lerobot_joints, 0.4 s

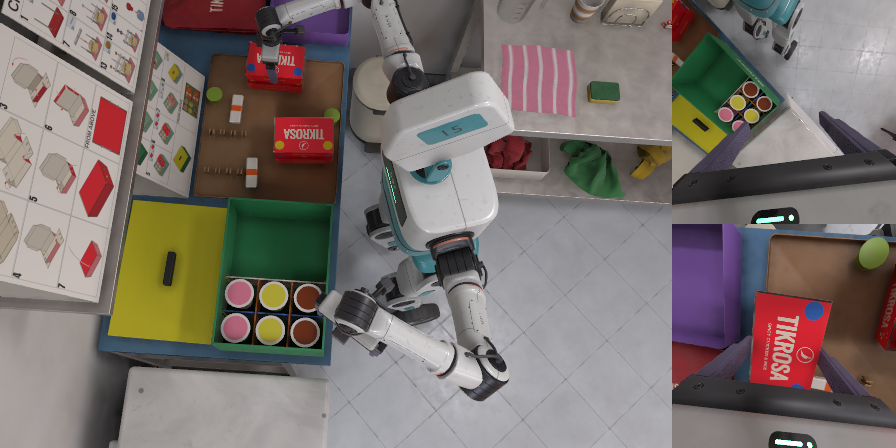R joints 96 92 -106 97 -98 84 -156, 343 -577 109, -4 -13 -99, 30 95 -13, 114. L joints 165 52 -126 93 -47 115 -103, 336 330 494, 0 0 -100, -64 77 0, 128. Torso joints 396. Base. Camera 434 482 1836, -9 -28 -96, -98 22 3
{"right_j1.pos": 96.1, "right_j2.pos": 92.1, "right_j3.pos": -105.9, "right_j4.pos": 97.1, "right_j5.pos": -98.4, "right_j6.pos": 83.6, "right_j7.pos": -156.4, "right_grip.pos": 89, "left_j1.pos": 164.8, "left_j2.pos": 52.3, "left_j3.pos": -126.0, "left_j4.pos": 93.4, "left_j5.pos": -47.2, "left_j6.pos": 115.2, "left_j7.pos": -103.4, "left_grip.pos": 100, "t1.pos": 395.8, "forward.pos": 0.0, "left.pos": 0.0, "turn_left.pos": 0.0}

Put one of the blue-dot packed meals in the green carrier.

{"right_j1.pos": 98.6, "right_j2.pos": 92.4, "right_j3.pos": -100.8, "right_j4.pos": 100.6, "right_j5.pos": -97.9, "right_j6.pos": 91.8, "right_j7.pos": -152.8, "right_grip.pos": 84, "left_j1.pos": 164.8, "left_j2.pos": 52.4, "left_j3.pos": -126.0, "left_j4.pos": 93.4, "left_j5.pos": -47.2, "left_j6.pos": 115.3, "left_j7.pos": -103.5, "left_grip.pos": 100, "t1.pos": 395.8, "forward.pos": 0.0, "left.pos": 0.0, "turn_left.pos": 0.0}
